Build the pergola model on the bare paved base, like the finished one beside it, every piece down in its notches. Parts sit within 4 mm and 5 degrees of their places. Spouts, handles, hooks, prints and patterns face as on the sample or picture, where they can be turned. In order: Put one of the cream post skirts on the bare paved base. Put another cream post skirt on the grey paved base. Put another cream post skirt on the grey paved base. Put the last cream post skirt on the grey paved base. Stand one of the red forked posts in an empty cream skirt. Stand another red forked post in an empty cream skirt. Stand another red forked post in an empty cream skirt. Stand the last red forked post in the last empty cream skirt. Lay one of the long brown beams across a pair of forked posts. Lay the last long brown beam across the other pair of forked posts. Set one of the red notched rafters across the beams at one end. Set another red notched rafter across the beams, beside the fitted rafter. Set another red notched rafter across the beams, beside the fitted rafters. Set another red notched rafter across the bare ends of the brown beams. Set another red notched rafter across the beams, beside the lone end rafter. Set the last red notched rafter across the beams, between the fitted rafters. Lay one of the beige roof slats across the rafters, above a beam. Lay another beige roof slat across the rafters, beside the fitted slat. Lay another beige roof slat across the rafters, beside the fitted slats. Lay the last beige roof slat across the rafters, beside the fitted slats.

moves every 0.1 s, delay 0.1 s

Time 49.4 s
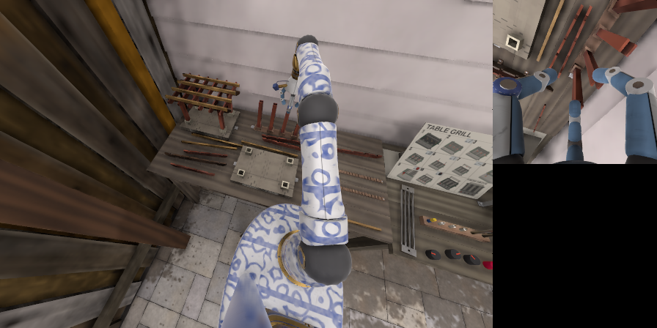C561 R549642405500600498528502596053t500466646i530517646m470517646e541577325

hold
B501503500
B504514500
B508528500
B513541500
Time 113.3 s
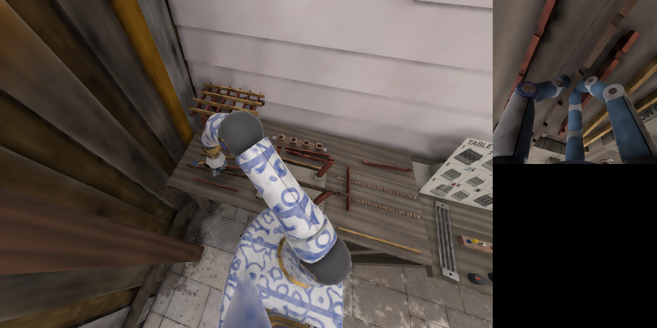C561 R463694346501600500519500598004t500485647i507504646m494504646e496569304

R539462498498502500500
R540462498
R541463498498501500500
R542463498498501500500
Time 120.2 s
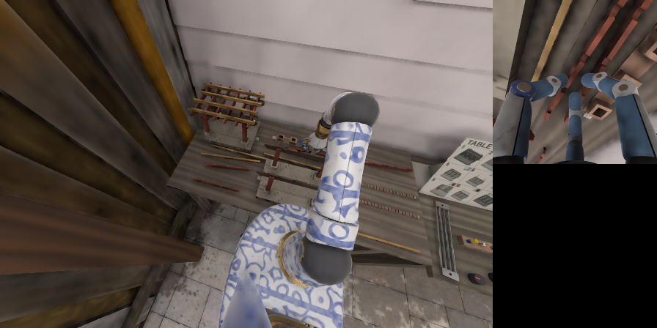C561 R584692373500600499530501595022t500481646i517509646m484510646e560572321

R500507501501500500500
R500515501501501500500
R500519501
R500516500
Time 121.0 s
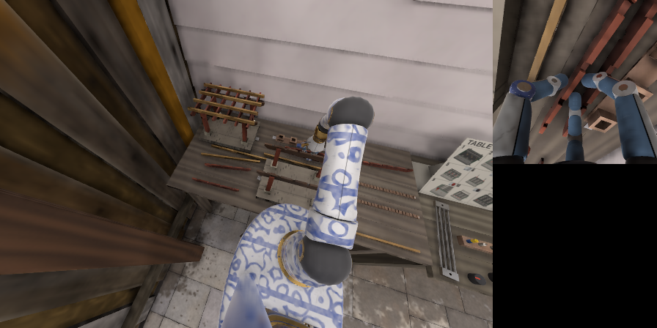C561 R584700373500600500531500595022t500481646i517509646m484510646e561577324

R500500500t500505500i496498500m504498500
hold
Rt500505500i496498500m504498500
Rt500505500i496498500m504497500
Rt500499500i496497500m504497500
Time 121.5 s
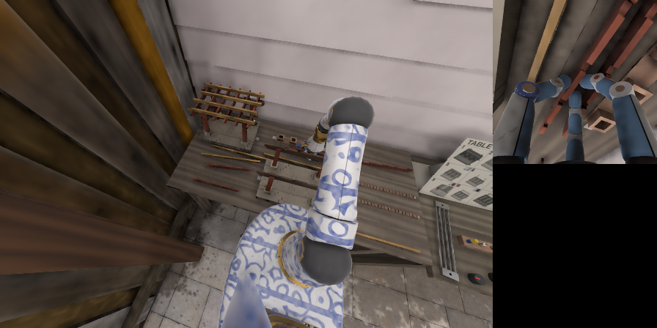C561 R584700373500600500531500595014t500486647i513508647m487508646e561577324

Rt500499500i500499500m504497500
Rm505497499
Rm505497500
Rm503498500
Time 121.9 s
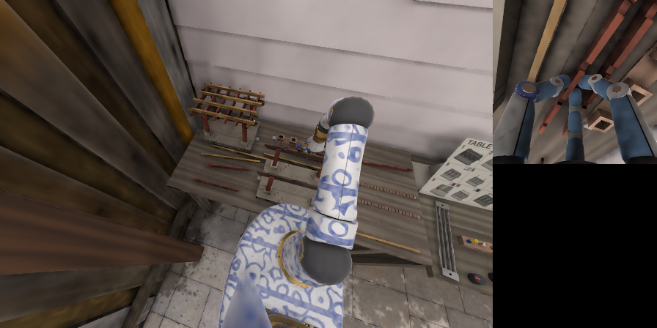C561 R584700373500600500531500595011t500485647i512507647m490506647e561577324

Rt500505498i495497498m504497497
Rt500508496i490495495m507495494
Rt500508496
R500495500t500508496i494496497m505494496
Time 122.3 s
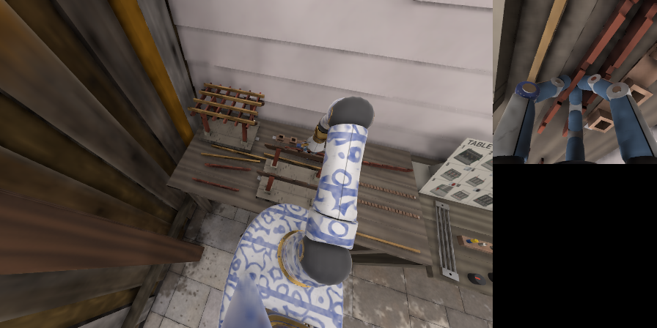C561 R584700373500600500531500595008t500485647i511506646m493505647e561577324

R500486500t500507497i497496498
R500475500500498500500i495496497m506495496
R500463500500495500500
R500455500499491500500
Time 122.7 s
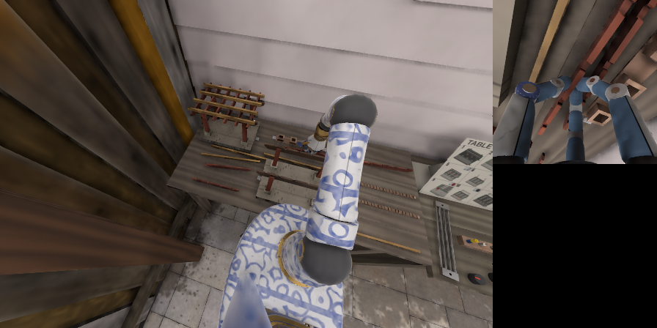C561 R584695373500600500530500595005t500486646i508506645m494505645e561573322

R499451500499486500500
R498450500499483500500
R497451499499481500500
R496452499499480500500
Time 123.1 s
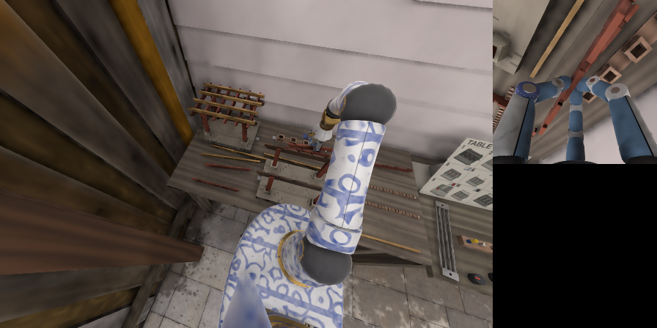C561 R584675373500600499512501599005t500486646i508506645m494506645e559562314

R494452499498480500500
R493453499498481500500
R490453498499481500500
R486455497499481500500
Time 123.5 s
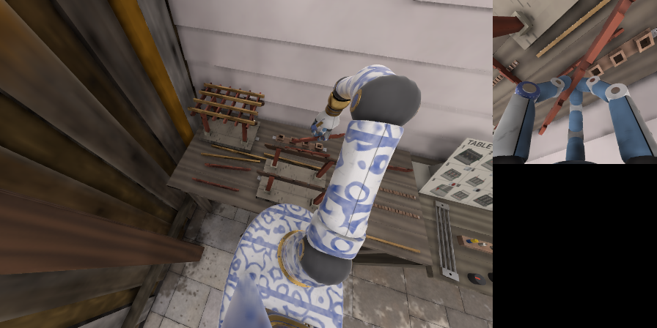C561 R582655373501600498483502599005t500486646i508506645m494506645e558553306

R481457495499481500500
R474463494499481500500
R466472492499481500500
R459481490498481499500
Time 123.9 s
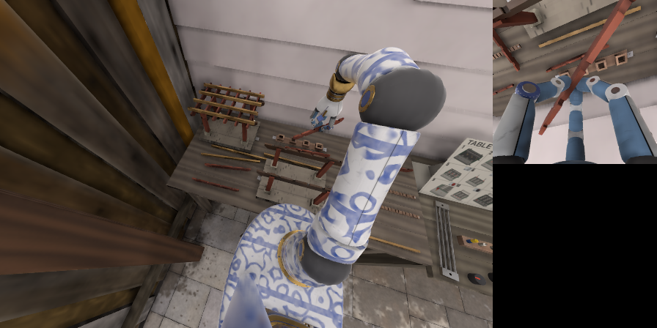C561 R574637371501600498457503590005t500486646i508506645m494506645e555545298

R455488489499480499500
R454492487499480500500
R454494484499481500500
R455496482499481500500
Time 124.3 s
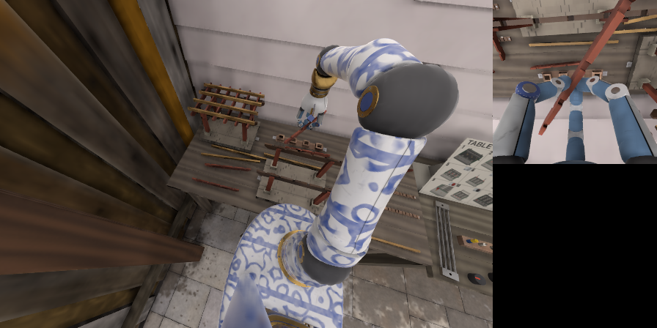C561 R558631367503600497436504576005t500486646i508506645m494506645e549540291

R456498480499481500500
R458500478499481500500
R460503474499481499500
R464507469499481499500
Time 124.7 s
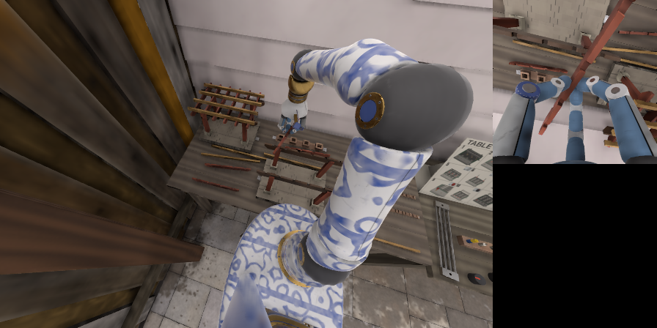C561 R538630357505600498415505553005t500486646i508506645m494506645e544536284

R467511465499483500500
R474516467499487500500
R481522473499493500500
R489523482m505494496
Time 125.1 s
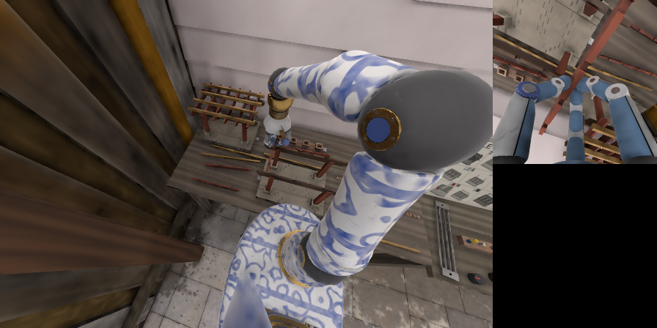C561 R525633345506600498406507532005t500486646i508506645m494506645e541533277

R495520491500499501500
R498513497
R500506500
R500501500
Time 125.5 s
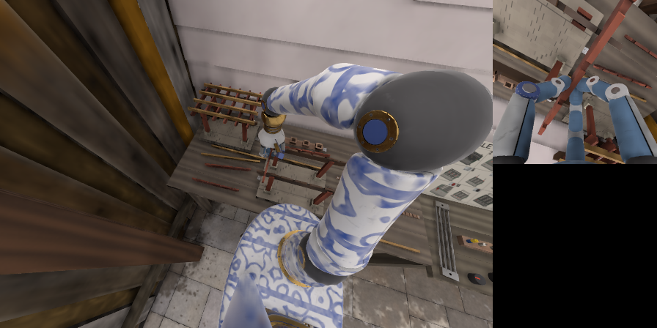C561 R521643339506600498404507528005t500486646i508506645m494505645e540533277

hold
hold
R500503501498500499500
R501507501497500498500
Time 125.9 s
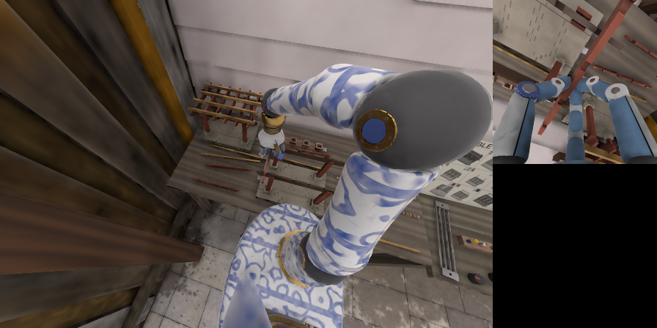C561 R521643339506600498404507528005t500486646i508506645m494505645e540533278

R500510501
R500510500
R500509500
R500508500
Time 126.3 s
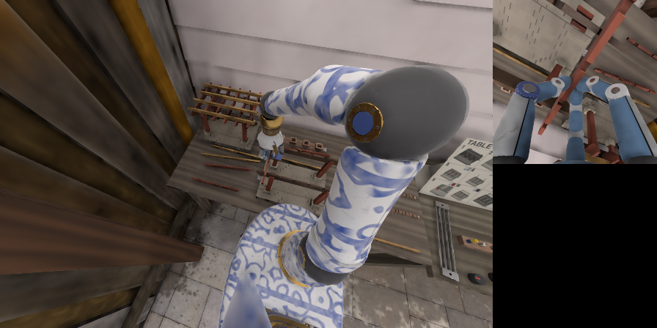C561 R521647339508600496404509528005t500486646i508506645m494505645e539535281

Re496501502
hold
hold
R501500500
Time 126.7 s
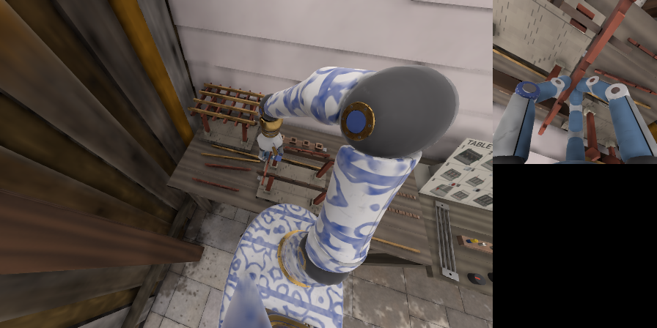C561 R521649339508600496404509528005t500486646i508506645m494505645e538535282

Rt500505498i496497498m504496498
Rt500502499i499499499m502499499
Rt500499500i501500500m499500500
Rt500499500i501501500m499500500
Rt500498500i502501500m498501500
Rt500498500i502501500m497501500
Rt500495500i505502500m493503500
Rt500497500i506502501m492503501
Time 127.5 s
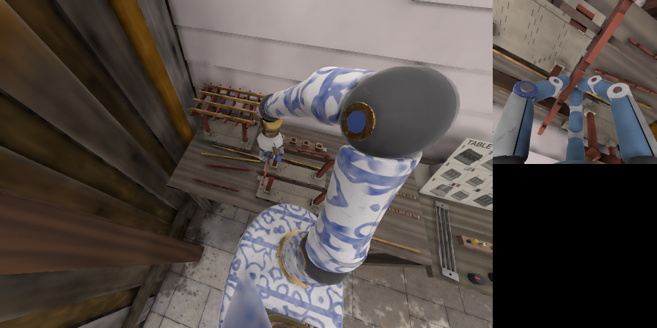C561 R521649339508600496404509528009t500484647i509507645m493507646e538535282

Rt500499500
R500500500i504501501m496501501
R500498500i502501501
R500490500
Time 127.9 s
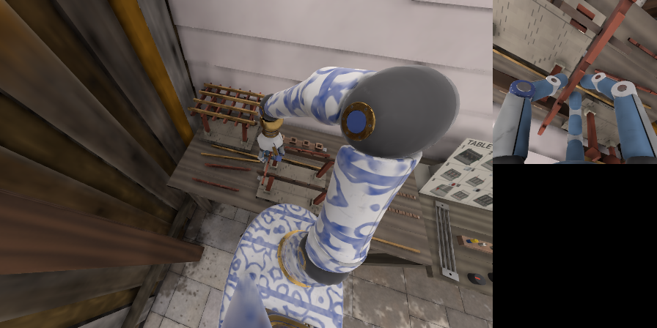C561 R521649339508600496404509528020t500481647i515509646m485509646e538535282

R498482501500501500500
R489480503500503500500
R480483506500506501500
R473493509500512501500
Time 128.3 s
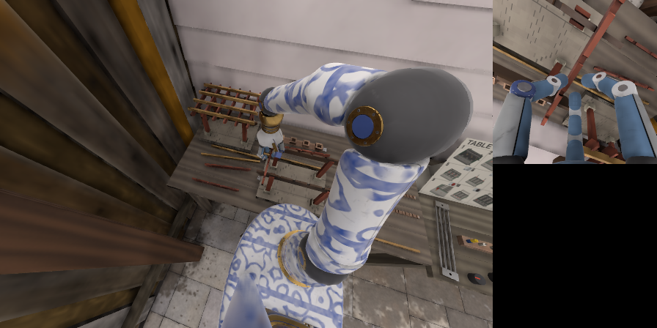C561 R519643340508600496405509530021t500481647i516509647m484509646e538534280

R470502510500516501500
R469508511501518501500
R470510511501519501500
R471513510501519501500
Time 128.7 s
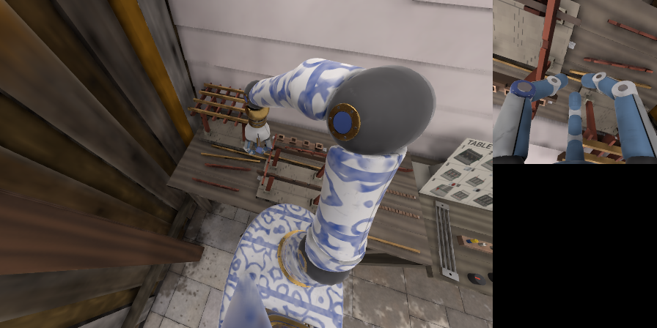C561 R508643343506600495413508549021t500481647i516509647m484509646e534537285

R473515509501519501500
R475518508501519501500
R477521508502519501500
R482525507502518501500
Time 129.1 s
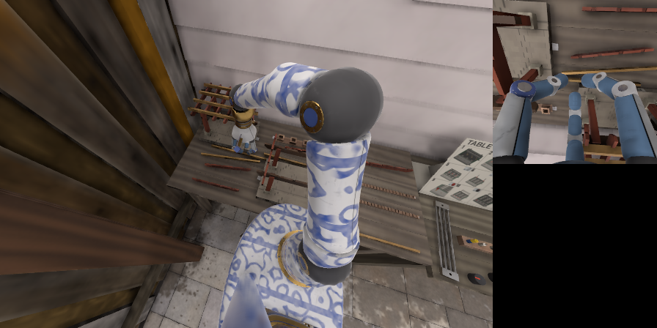C561 R497648347505600494427507568021t500481647i516509647m484509646e528542292

R486528506502518501500
R488529506501519501500
R486529506501519501500
R484528506502518501500
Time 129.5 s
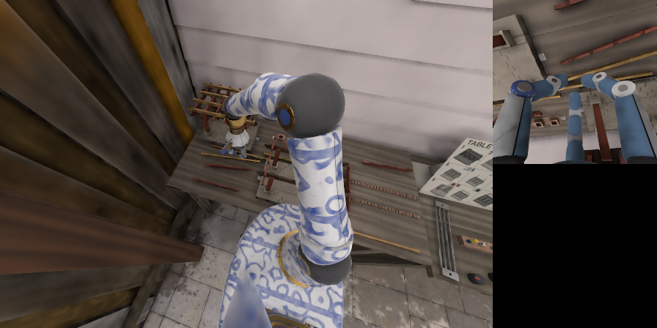C561 R489660350502600495452505587021t500481647i516509647m484509646e521548298

R482526506502518501500
R482525506502519500500
R481526507502519500500
R482527506502518500500
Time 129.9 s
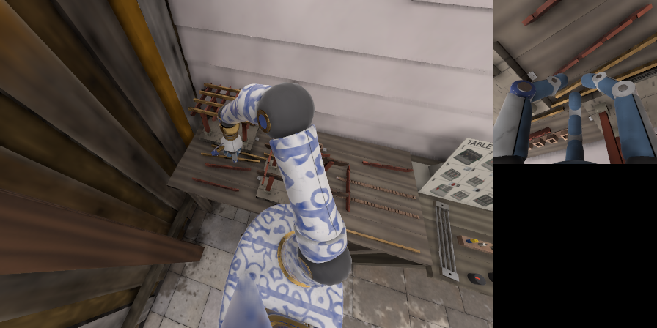C561 R482672353501600497477503597021t500481647i516509647m484509646e513555303

R484527505501518500500
R486530505501517500500
R489532504502515500500
R493528502502509501500
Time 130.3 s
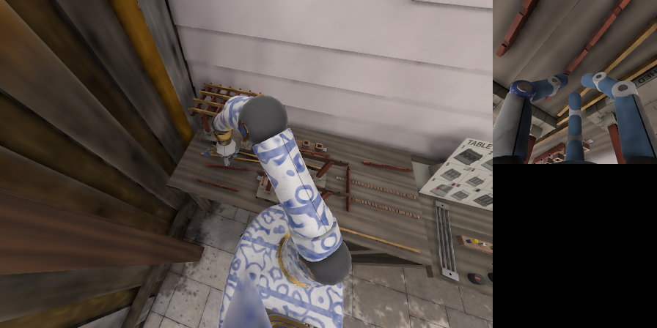C561 R475682355501600498500502600021t500481647i516509647m484509646e505564307

R497521500501504501500
R500511500
hold
hold
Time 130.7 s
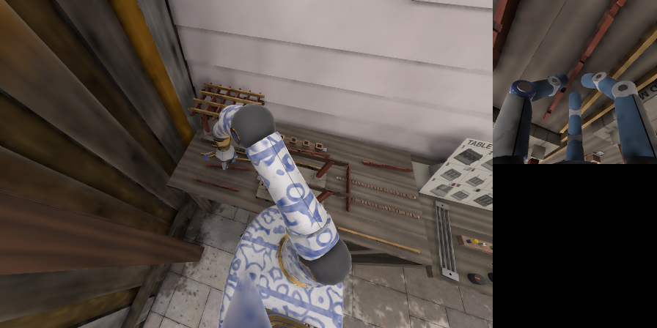C561 R473693356501600499512501599021t500481647i516509647m484509646e501571309

R500499500
R500501500t500498500i502501500m497501500
R500508501t500496500i504502500m496502500
R500515501
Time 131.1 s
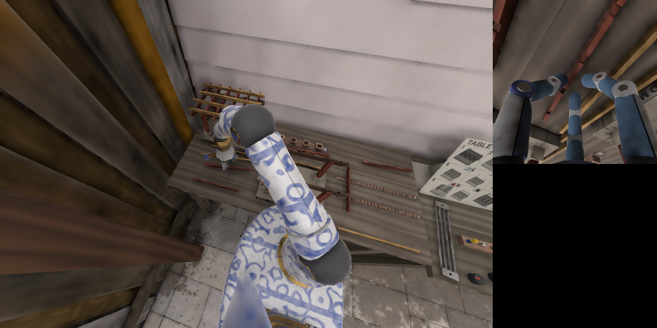C561 R473693356501600500512500599023t500480647i517510647m483510646e501571309

R500518501
R500517500
R500510500
R500503500
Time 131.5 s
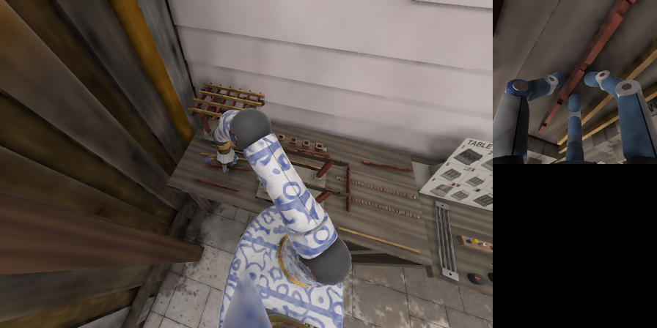C561 R473701356501600499512500599030t500477647i520511647m480511647e500576311

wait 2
Rt500503500i497499500m502499500
Rt500505500i496497500m504498500
Rt500505500i496497500
Rt500505500i495497500m504498500
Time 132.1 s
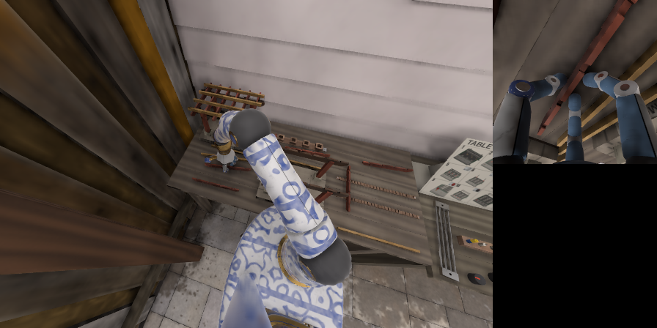C561 R473701356501600500512500599024t500481647i517510647m482510647e500576311

Rt500505500i495498500m504497500
Rt500505500i495498500m504497500
Rt500505500i495497500m504497500
Rt500501500i495497500m505497500
